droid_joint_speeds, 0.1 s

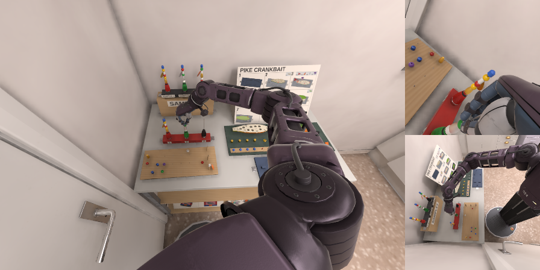R joints 58 55 -70 82 96 -50 -40, 533 -228 141, 0 0 -100, 57 82 0, 0, tips 12 33 104, 20 43 105, 5 47 106, -8 34 52, -18 34 46. Torso joints 807. Base. Head -34 54. Camera 111 -44 668, 49 -33 -81, -56 -83 0

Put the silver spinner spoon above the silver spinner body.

[0.00, 0.00, 0.00, 0.00, 0.00, 0.00, 0.00, 1.00, 0.000, -0.021, 0.005, 0.001, 0.014, 0.002, 0.000, 0.020, 0.005, 0.000, 0.000, 0.000, 0.000, 0.000, 0.000, 0.000, 0.000, 0.000, 0.00, 0.00, 0.00]
